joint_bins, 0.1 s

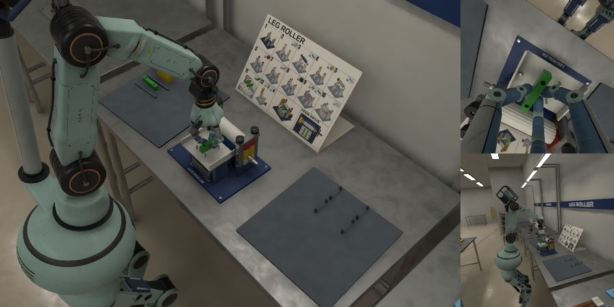R joints 11 0 124 -5 47 -97, 340 -87 1009, 0 -9 -100, 0 100 -9, 13, tips 0 -18 146, 10 8 143, -10 8 144. Torso joints 257. Base. Camera -251 -875 2076, 43 50 -75, 76 -65 0

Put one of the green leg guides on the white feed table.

128 130 130 128 123 128 0 128 128 128 128 128 128 128 128 128 128 128 128 128
